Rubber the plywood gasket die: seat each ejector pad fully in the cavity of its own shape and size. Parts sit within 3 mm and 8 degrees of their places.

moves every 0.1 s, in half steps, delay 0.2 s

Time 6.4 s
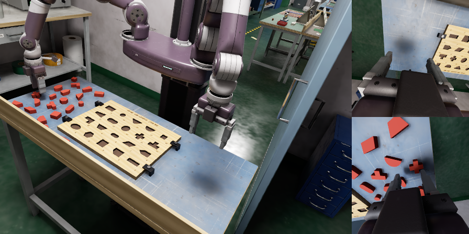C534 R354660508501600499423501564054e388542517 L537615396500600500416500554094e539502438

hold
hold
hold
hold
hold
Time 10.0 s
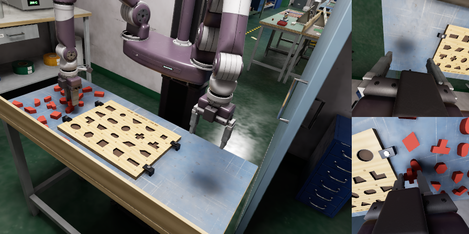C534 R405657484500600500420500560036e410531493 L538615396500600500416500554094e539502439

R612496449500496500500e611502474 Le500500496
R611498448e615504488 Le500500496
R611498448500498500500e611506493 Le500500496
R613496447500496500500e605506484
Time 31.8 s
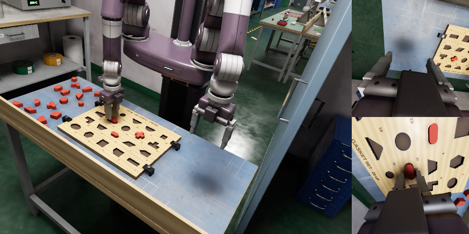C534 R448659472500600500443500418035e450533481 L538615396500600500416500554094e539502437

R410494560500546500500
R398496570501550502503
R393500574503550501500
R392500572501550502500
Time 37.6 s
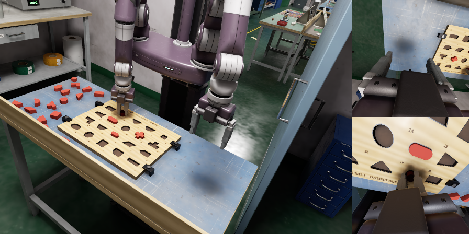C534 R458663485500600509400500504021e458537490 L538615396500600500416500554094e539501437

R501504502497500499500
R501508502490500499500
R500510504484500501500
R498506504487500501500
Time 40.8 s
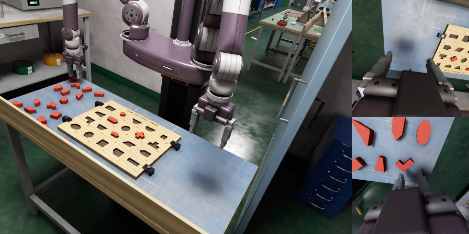C534 R381659553500600499402500522036e396533549 L537615396500600500416500554094e539502438

R494508518
hold
R499498503500502500500
hold
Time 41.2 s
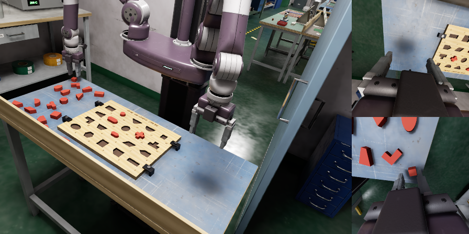C534 R378661560500600500403500523036e396536555 L538615396500600500416500554094e539502438

hold
hold
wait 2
R503498498
hold
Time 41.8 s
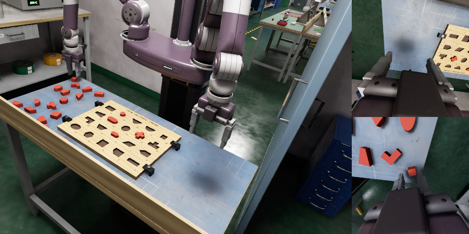C534 R378661560500600500403500524036e396536556 L538615396500600500416500554094e539502438

hold
hold
R498512504500494500500
R495524503500492500500
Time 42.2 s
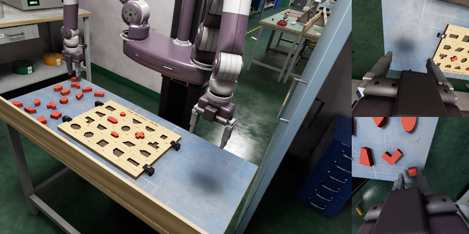C534 R378660560500600500403500524036e396536555 L538615396500600500416500554094e539502438

R497530502500494500500
R498528501501498502494
R501518502
R501508502500500500468
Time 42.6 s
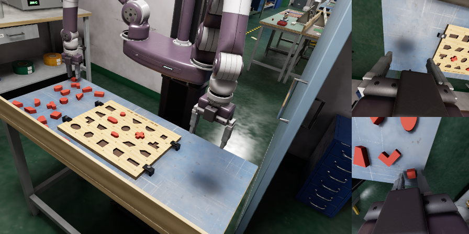C534 R377664560500600500402501521036e394540556 L538615396500600500416500554094e539502438

hold
hold
hold
R502498499
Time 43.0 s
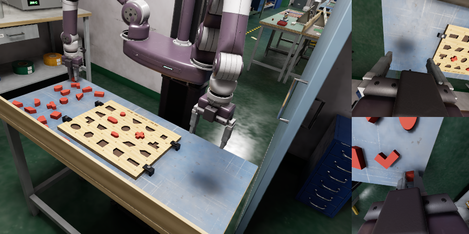C534 R377667560500600500402500520020e393543556 L538615396500600500416500554094e539502438

R502480499
R503460498
R510452489
R519460477500502500500
R533472454500504500500
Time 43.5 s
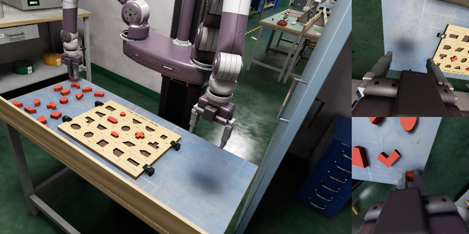C534 R377664560500600500402500520020e395539555 L537615396500600500416500554094e539502438

R545482432500506500500
R560490414500506500500e523484434 Le500498500
R572496404499508498500e527490422
R582498400500508500500
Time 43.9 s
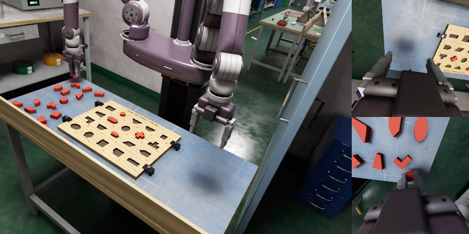C534 R383657551500600501403500523020e397532548 L538615396500600500416500554094e539502438

R583498402500508500500
R582498405499508498500e536498402
R583498406499508498500e535500396 Le501496497
R587498409497508499500
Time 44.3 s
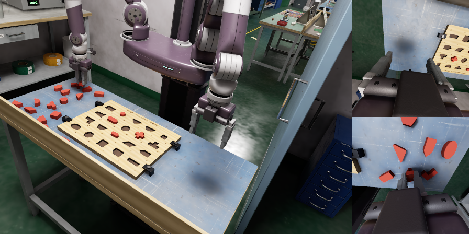C534 R399657530499600501404499528020e403530530 L538615396500600500416500554094e539502438

R589500412497508499500
R590500414497508499500
R594500416499508498500
R595500418497506499500
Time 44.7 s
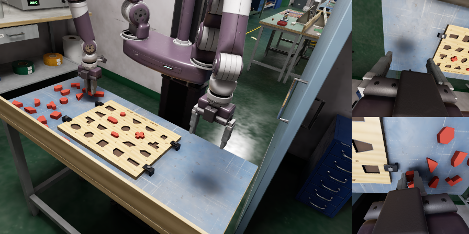C534 R416657510499600501406499534020e413530507 L538615396500600500416500554094e539501437

R597500421497506499500
R598500423498508497500
R602500425498508497500
R602500430499508498500
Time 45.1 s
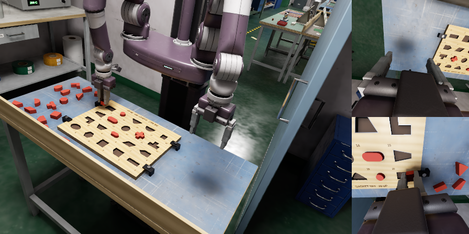C534 R437657492498600501408498538020e435530487 L538615396500600500416500554094e539501437

R603498431499508498500
R606498432499508498500e598502472 Le501500502
R607500434499508498500e595504472 Le501502502
R609502440499508498500e589510492 Le501502502
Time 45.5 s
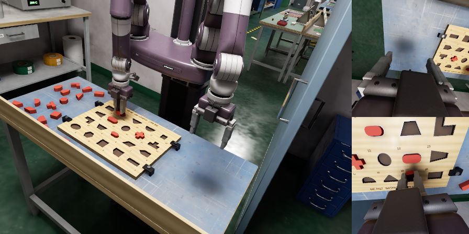C534 R459657477499600501410499544020e459530479 L538615396500600500416500554094e539501437

R610500442497508499500e582512508
R615498443498508501500e578514513
R616500447500508500500e572522507 Le498502501
R602504460505506497500
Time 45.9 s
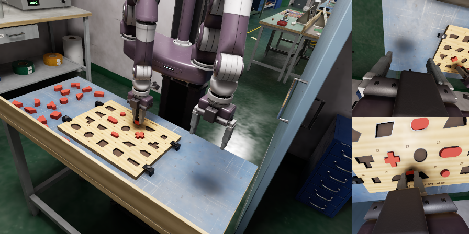C534 R482657464500600501413499549020e478531477 L538616396500600500416500554094e539502438

R585508471510506496500
R559512482512504497500
R537512491511502495500
hold
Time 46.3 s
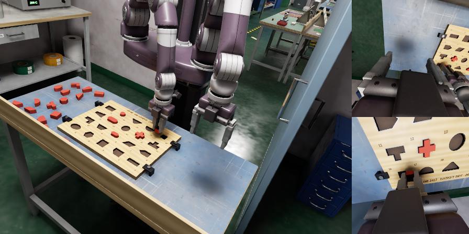C534 R503658455499600504415497553020e491537477 L538615396500600500416500554094e539502438

R504502500
R501500502500500500500
hold
hold
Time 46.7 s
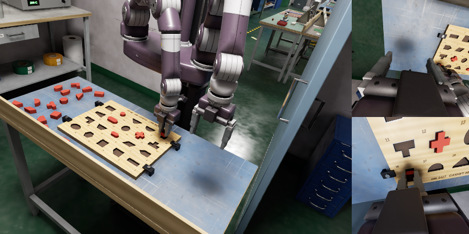C534 R508660454501600509416496554020e493540476 L538615396500600500416500554094e539502438

R498498501
hold
R497498502
R496498505
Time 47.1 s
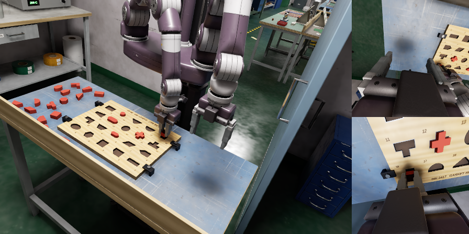C534 R508660454501600510416496554020e493540475 L538615396500600500416500554094e539502438

hold
hold
hold
hold
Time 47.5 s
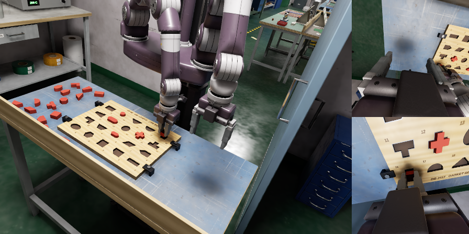C534 R507660454501600509416496554020e493540475 L538615396500600500416500554094e539502438

hold
hold
hold
hold
hold
R501498502
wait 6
R500508504
R501518506
R501516506
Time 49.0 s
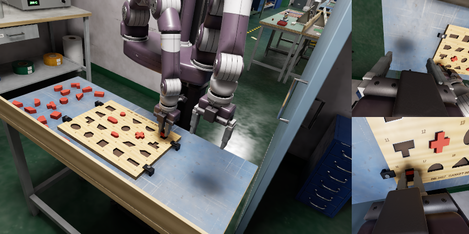C534 R508660454501600509416496554020e493540475 L538615396500600500416500554094e539502438

R500510504
R500504500
R498502497
R498504497
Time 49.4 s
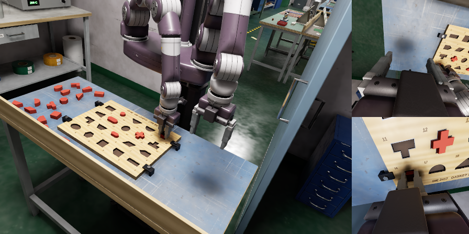C534 R508663454501600510416496554020e493543475 L538615396500600500416500554094e539502438

R498506501498502501500
R498510504489502502500
R498514504480500503500
R499508503485500502500
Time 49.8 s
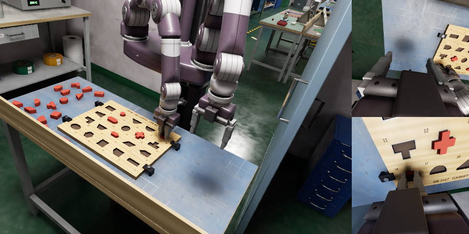C534 R508664454501600509416496554020e493544475 L538615396500600500416500554094e539502438

hold
hold
hold
R499502503500500500512
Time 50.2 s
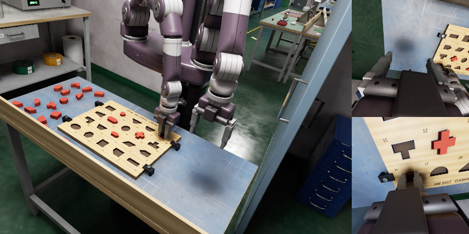C534 R508665454500600500416500555020e495543477 L538615396500600500416500554094e539502438

R499496503
R499480503
R498464504
R486466508500498500500
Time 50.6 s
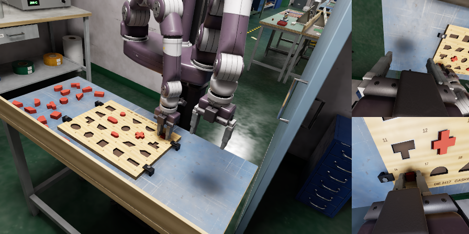C534 R508665454500600500416500555032e495543477 L538616396500600500416500554094e539502438

R469478515500496500500
R442488524500492500500
R418492534500490500503
R395494544500488500500
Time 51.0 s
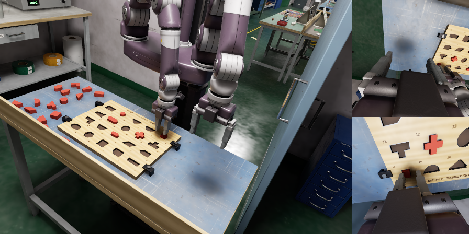C534 R503659456500600500415500553032e493537478 L538615396500600500416500554094e539502438

R382496552500488500504
R376498558500486500500e413488504 Le501500497
R376498562500486500505e403494522 Le500500496
R378498566502486499500e396498545 Le500500496
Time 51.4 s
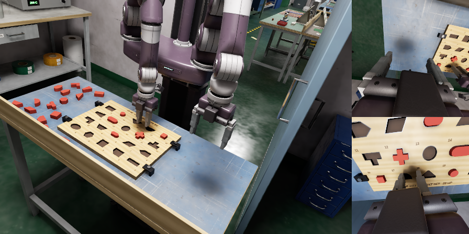C534 R481658465500600500411500545035e480532477 L538615396500600500416500554094e539502438

R380498565502486499500
R380498565501486502500
R382498568501486502500
R383498570499486503500
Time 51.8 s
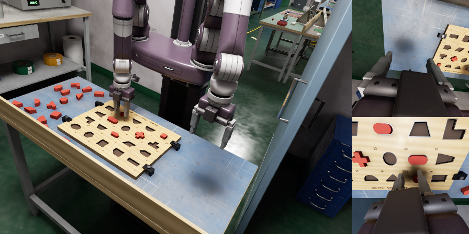C534 R455658478502600500407502536037e458531482 L538615396500600500416499554094e539502437

R384498572499486503503
R384498574502488503500
R386498578502488503500
R388498581502486503500
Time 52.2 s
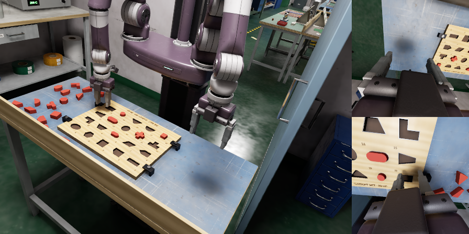C534 R431658493502600499404502526040e436531498 L538615396500600500416499554094e539502437

R391498582502486503500
R404502573502488503500
R421506563502490503500
R445508544502492503500
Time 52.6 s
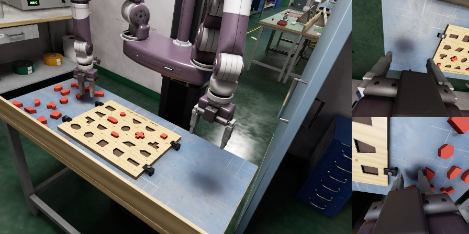C534 R409658510501600499401501517040e417532512 L538615396500600500416500554094e539502437

R465508527
R484504512501498502500
hold
R498498501
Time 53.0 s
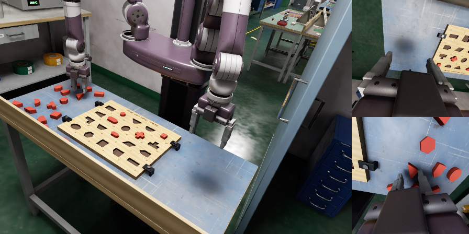C534 R399660518500600500401500512040e407534520 L538615396500600500416500554094e539502437

hold
hold
R501500502
hold
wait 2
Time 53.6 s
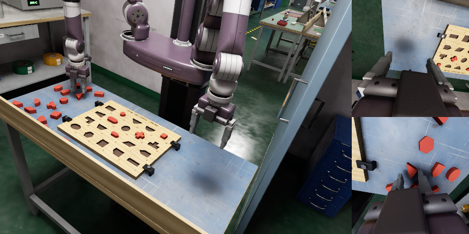C534 R398660518500600500401500512040e407534521 L538615396500600500416500554094e539502437

hold
hold
hold
R503498501
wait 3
R493514500500502500500
R487528498500504500500
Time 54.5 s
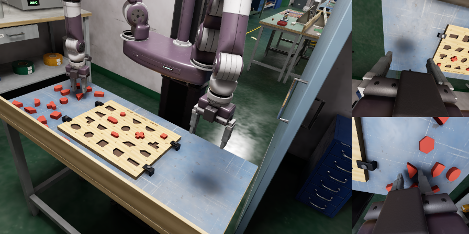C534 R399660518500600500401500512040e407534521 L538615396500600500416500554094e539502437

R491532501
R497526502500502500494
R501518502
R503508501499500503466
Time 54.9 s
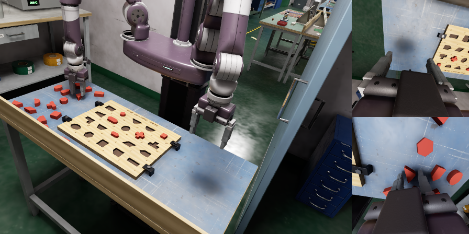C534 R397665517500600500401500514040e405539520 L538615396500600500416500554094e539502437

hold
R501500502500500500500
hold
R500496500
